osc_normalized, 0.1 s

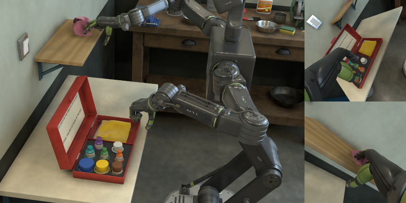R 632 -193 1145, 50 -3 -86, 86 -3 50, 88, tips 15 -5 124, 24 98 126, 6 98 126, -10 40 66, -21 39 60. L 339 338 1054, 8 -6 -100, -78 62 -10, 39, tips 15 -20 125, 23 -74 125, 6 -74 125, -10 -40 66, -22 -40 59. Base. Camera 210 1626 1965, 6 -84 -53, -99 -10 5

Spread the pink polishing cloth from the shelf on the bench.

[-0.004, 0.001, -0.002, 0.000, 0.000, 0.000, -0.83, 0.000, 0.000, 0.000, 0.000, 0.000, 0.000, 0.000, 0.000, 0.000, 0.000, 0.000, 0.000, 0.000, 0.000, 0.000, 0.000, 0.000, 0.000, 0.000, 0.000, 0.000, 0.18, 0.000, 0.000, 0.000, 0.000, 0.000, 0.000, 0.000, 0.000, 0.000, 0.000, 0.000, 0.000, 0.000, 0.000, 0.000, 0.000, 0.000, 0.000]
